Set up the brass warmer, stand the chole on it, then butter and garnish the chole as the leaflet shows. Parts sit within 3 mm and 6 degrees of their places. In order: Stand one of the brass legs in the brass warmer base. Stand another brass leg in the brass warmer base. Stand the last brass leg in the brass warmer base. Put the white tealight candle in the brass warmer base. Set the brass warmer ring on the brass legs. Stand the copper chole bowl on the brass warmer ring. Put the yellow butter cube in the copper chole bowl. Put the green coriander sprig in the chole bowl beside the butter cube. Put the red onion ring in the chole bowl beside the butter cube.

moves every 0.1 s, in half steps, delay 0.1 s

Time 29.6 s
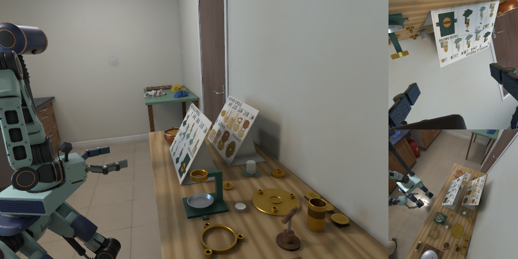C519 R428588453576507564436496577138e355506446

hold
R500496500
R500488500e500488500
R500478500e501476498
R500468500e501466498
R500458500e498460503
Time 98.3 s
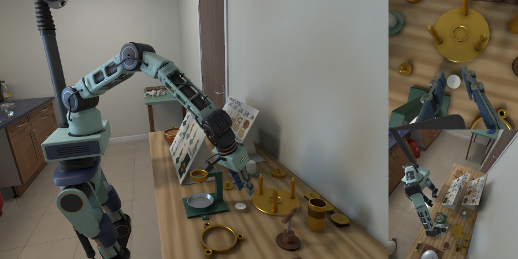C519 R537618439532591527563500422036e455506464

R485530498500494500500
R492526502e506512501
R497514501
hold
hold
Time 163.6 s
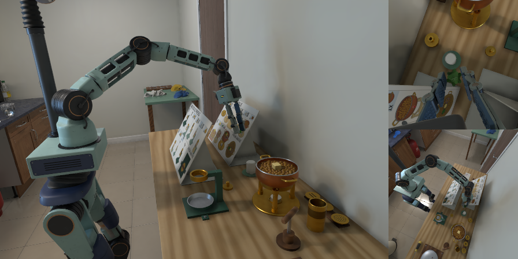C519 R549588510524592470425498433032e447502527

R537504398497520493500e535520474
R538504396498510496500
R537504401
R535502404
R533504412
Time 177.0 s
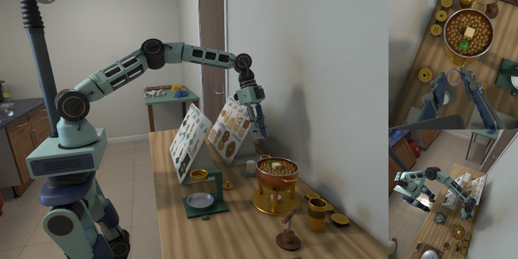C519 R564584476520592467427492432033e463507508

R523516394493526489500
R521518398495526490500
R519518408495524490500
R518514422495520490500
R513516433495518490500
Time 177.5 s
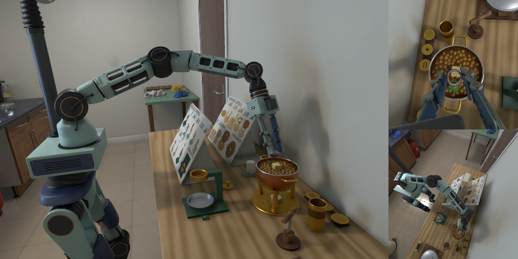C519 R569589450520588457413496452033e470514498

R511522444495514492500
R509526459495512492500
R505528473497510493500
R502518489
R501508498
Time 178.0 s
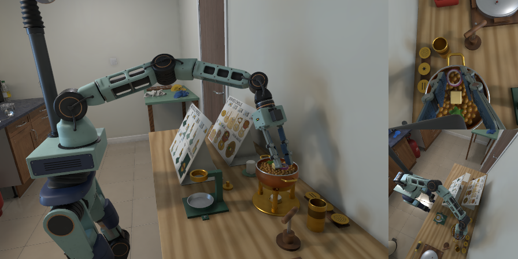C519 R571595440520586453408500461033e473520495

hold
hold
R499512502498502499500
R498524503497502501500
R498528503497500501500
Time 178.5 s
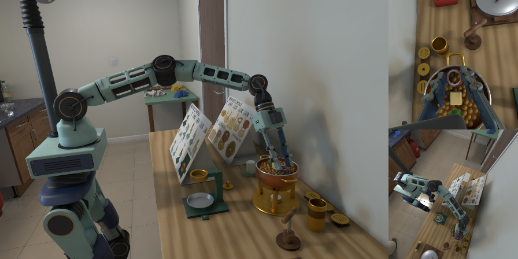C519 R571599440520585452408500462033e473522496

R499522502
R498512499
hold
hold
R500504500500500500510
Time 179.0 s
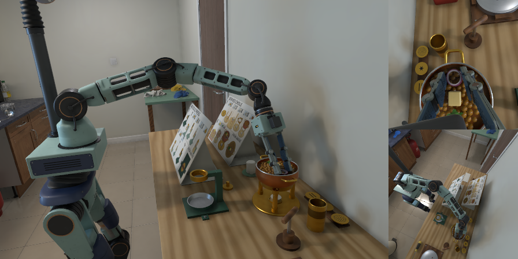C519 R571600441520585451408500461033e473523497

R500504500500500500509
hold
hold
R498486499
R496456500
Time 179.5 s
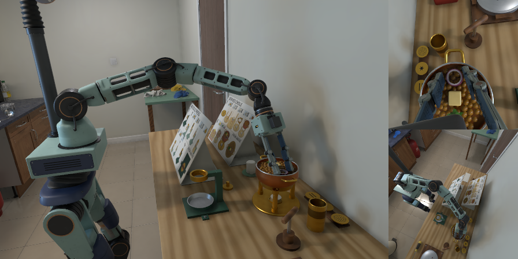C519 R570598441520585451408500461042e473522497

R485426502e483458516
R466414505
R453420508
R445430509
R448444508
